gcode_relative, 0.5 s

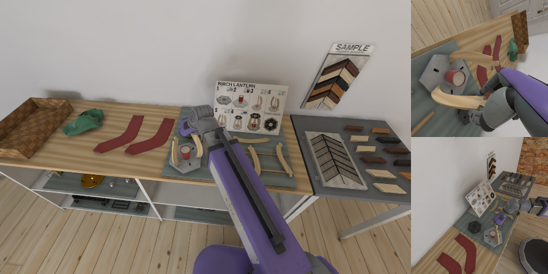R 591 301 226, 52 -25 -82, -2 95 -30, 7, tips 16 29 122, 16 69 123, 7 33 70, -8 29 64, -17 31 57. Base. Head 7 49. Camera 33 181 852, 66 8 -75, 12 -99 0

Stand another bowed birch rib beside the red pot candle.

G91 G1 X0.2 Y0.2 Z-2.8 A-0.3 B0.0 C0.0 S0.0
